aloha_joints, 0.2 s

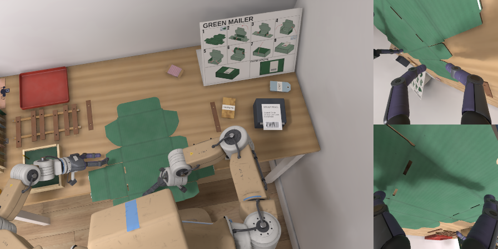R joints 73 8 -112 102 -53 -36 47, 326 -35 12, 25 24 -94, -62 79 3, 126, tips 0 -102 127, 0 102 129. L joints 42 47 -58 84 -47 11 -11, 431 186 63, 22 -74 -63, 56 63 -54, 40, tips 0 29 146, 0 -28 146. Torso joints 555. Base. Camera 9 -77 1438, 34 -7 -94, -18 -98 0
[0.727, 0.821, -1.012, 1.463, -0.822, 0.188, -0.187, 0.32, 0.000, 0.029, 0.146, 0.000, -0.028, 0.146, 1.281, 0.145, -1.953, 1.777, -0.926, -0.632, 0.822, 1.00, 0.000, -0.102, 0.127, 0.000, 0.102, 0.129, 0.555, 0.000, 0.000, 0.000]

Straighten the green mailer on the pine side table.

[0.714, 0.786, -0.957, 1.329, -0.823, 0.330, -0.090, 0.32, 0.000, 0.029, 0.147, 0.000, -0.028, 0.146, 1.251, 0.089, -1.967, 1.754, -0.944, -0.674, 0.852, 1.00, 0.000, -0.102, 0.127, 0.000, 0.102, 0.129, 0.556, 0.000, 0.000, 0.000]
